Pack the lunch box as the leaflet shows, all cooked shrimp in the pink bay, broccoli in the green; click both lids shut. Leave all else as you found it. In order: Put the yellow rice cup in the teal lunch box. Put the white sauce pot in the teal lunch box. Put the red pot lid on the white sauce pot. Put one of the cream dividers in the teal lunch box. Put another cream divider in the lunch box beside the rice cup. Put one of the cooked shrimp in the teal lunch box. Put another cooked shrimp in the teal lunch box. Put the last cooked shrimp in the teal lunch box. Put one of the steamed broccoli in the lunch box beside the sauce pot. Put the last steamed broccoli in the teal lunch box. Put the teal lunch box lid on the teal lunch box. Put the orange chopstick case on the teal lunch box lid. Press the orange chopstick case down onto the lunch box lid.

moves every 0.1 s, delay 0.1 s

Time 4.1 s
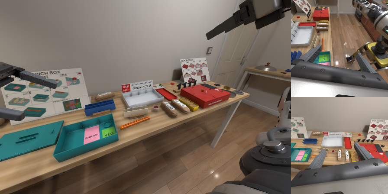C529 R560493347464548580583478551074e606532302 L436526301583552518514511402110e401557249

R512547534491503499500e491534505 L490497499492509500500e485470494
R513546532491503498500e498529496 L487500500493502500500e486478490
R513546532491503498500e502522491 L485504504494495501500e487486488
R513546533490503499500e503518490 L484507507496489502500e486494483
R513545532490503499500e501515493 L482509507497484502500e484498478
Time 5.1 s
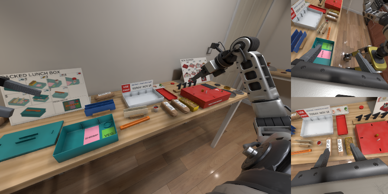C529 R573543382473575561587493548065e601556302 L420532306575559529541492409110e386544234

R512544532491503499500 L480511507496482502500
R511541530492502499500e499486508 L481511506496483502500
R510537528493502499500e496486511 L482509506497484501500
R509536525493502499500e494486512 L481509507497484501500
R509537522494502500500e490494513 L480510507497483502500
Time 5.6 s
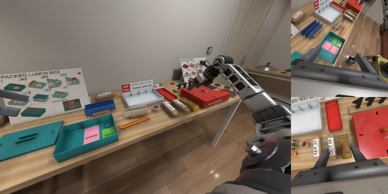C529 R579566398477584549589498545065e601550305 L409537310561563547568489427110e383546227

R506531516497502500500e491501510 L480511506497482502500
R501523507499501500500e495507503 L479511506497482502500
R500512501e500504499 L478511506497482502500
L478511506496481502500
R500500500 L479511505496482502500
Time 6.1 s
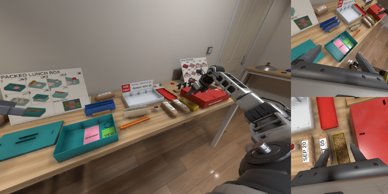C529 R581579403478587545590500544065e598550308 L398544313541568561588488454110e381546221

L479510506497482502500e502508502
L485504508498486504500e515528524
L490502507499490504500e531544546
L488508501498490500500e537544544
L487512498497490498500e524525524
